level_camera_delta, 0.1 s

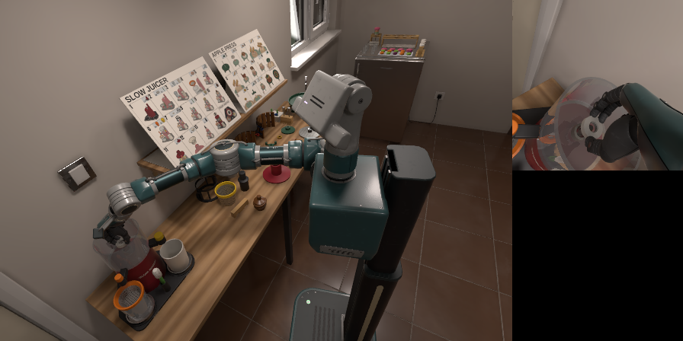R -527 666 510, 0 100 -1, -97 0 24, 27, tips 13 25 124, 24 67 125, 6 66 125, -10 43 56, -22 41 51. Base. Camera 1661, -7 63 77, 99 12 0

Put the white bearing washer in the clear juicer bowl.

R500506500500500500485t501513497i499493499m500495498r500500500l501499501 B500500500
